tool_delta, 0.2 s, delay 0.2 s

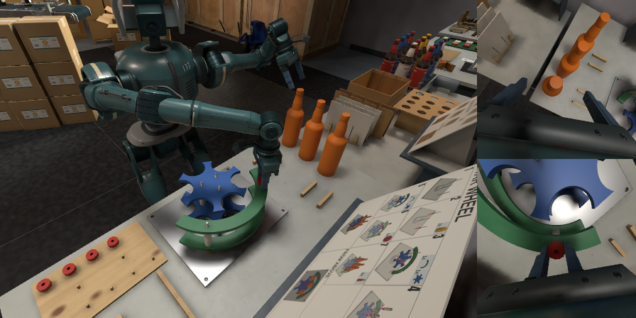R 96 573 559, 0 100 0, -21 0 98, 29. L 252 421 983, 45 85 -27, -51 0 -86, 110. Base. Camera 724, 2 65 76, 100 -3 0

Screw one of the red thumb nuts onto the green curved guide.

R500500502500500500515 L500500500 B500500500
